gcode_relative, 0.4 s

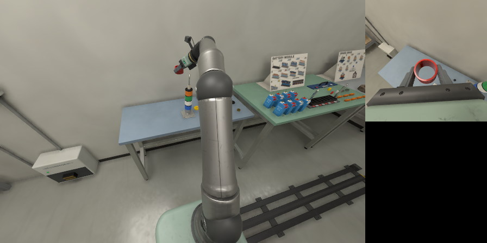R 749 -58 1113, 60 46 -65, 60 -80 0, 53. Base. Camera 12 128 1395, 70 -20 -69, -27 -96 0

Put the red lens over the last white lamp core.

G91 G1 X-4.5 Y-60.1 Z2.8 A0.2 B-0.6 C-2.0 S42.9
